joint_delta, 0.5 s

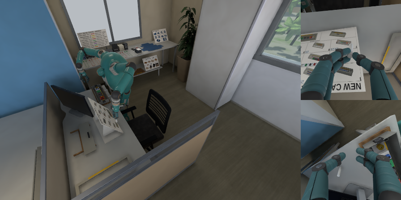R joints 80 77 -80 128 -96 75 100, 351 -240 891, 0 0 -100, -87 50 0, 25, tips 0 -22 146, 12 21 146, -12 20 146. L joints 74 128 -97 87 -53 59 48, 240 696 983, 21 -2 -98, 12 99 1, 2, tips 0 11 146, 12 -8 147, -12 -8 147. Torso joints 478. Base. Camera 348 1486 1815, -38 -65 -66, -85 53 -3

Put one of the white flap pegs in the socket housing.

R502502501502501501501499t500501501i500501500m500501500 L537520578649466583282498t500493497i500505498m500507497 B500500500
